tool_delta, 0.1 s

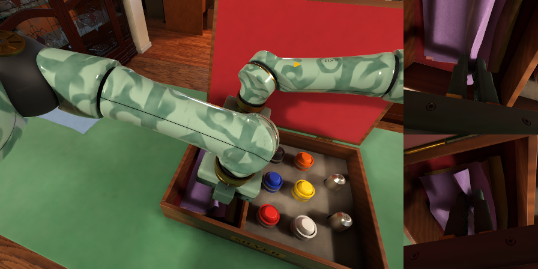R 96 418 355, -12 99 5, 94 13 -33, 9. L 37 416 182, -13 99 5, 93 14 -32, 10. Base. Head -6 49. Camera 488, 0 75 66, 100 0 0

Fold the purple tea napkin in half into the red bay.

R500512514504500500496 L500512514504501501497 B500500500
